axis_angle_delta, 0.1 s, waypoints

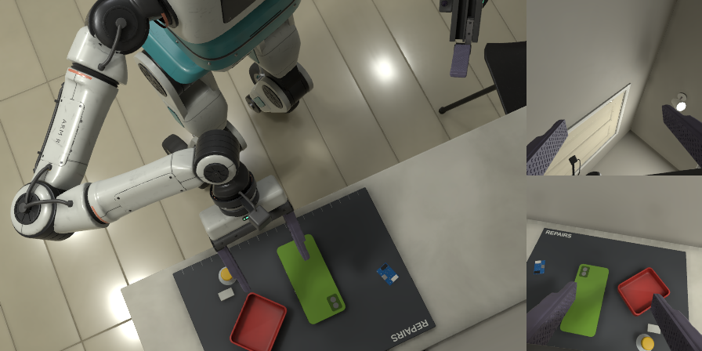R 484 -306 177, 59 -11 -80, -26 -96 -5, 101. L 432 129 378, 29 -70 65, -55 43 72, 128. Camera 553 -395 1218, -18 17 -97, 68 73 0

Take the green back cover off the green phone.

right position: 0.9 1.8 -3.1; rotation: -0.31 0.77 -0.55 1.9; gripper: 9.1
left position: 1.9 -0.9 -1.0; rotation: 0.23 0.65 0.72 10.3
